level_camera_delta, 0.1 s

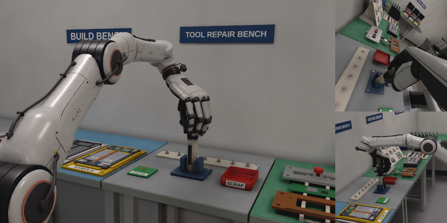R 91 263 1083, 1 100 0, 75 -1 -66, 34, tips 22 39 177, 30 94 178, 6 94 178, -18 95 173, -39 98 155. Camera 422, 0 18 98, 100 -1 0

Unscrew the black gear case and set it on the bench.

R499499499500500500499t499500500i500499500m500500500r500501500
